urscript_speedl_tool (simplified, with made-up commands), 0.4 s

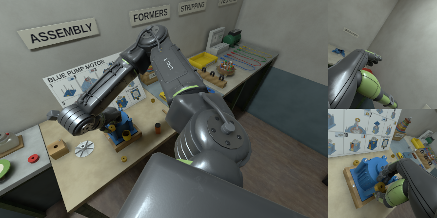R -214 465 356, 1 100 8, 17 -8 98, 21, tips 14 28 124, 24 64 126, 6 66 125, -10 43 56, -22 42 51. L -516 18 -209, -75 16 64, 66 29 69, 96, tips 15 12 123, 21 -106 124, 4 -106 125, -13 -107 122, -28 -104 102. Base. Head -65 45. Camera 1428, 0 71 70, 100 0 0

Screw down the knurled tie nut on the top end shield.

right: speedl(in_tool([-0.003, -0.001, 0.002, 0.01, 0.16, -2.12]), a=5)
right: rq_move(188)
right: set_thumb([0.000, 0.000, 0.000])
right: set_index([0.000, 0.004, 0.000])
right: set_middle([0.000, 0.000, 0.000])
right: set_ring([0.001, -0.003, 0.005])
right: set_little([0.000, -0.002, 0.004])
left: speedl(in_tool([0.002, 0.003, -0.001, 0.00, 0.00, 0.00]), a=5)
left: rq_move(0)
left: set_thumb([0.000, 0.000, 0.000])
left: set_index([0.000, 0.000, 0.000])
left: set_middle([0.000, 0.000, 0.000])
left: set_ring([0.000, 0.000, 0.000])
left: set_little([0.000, 0.000, 0.000])
set_base([0.000, 0.000, 0.000])
set_head([0.00, 0.00])
